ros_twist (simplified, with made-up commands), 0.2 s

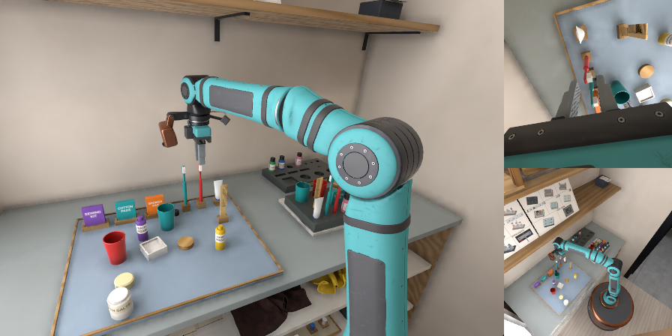R 718 196 202, 0 0 -100, -100 1 0, 28. Camera -88 405 557, 81 -41 -42, -43 -90 5

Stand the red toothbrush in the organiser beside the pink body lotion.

twist: {linear: {x: 0.000, y: 0.001, z: -0.069}, angular: {x: 0.00, y: 0.00, z: 0.00}}
gripper: {position: 0.028}
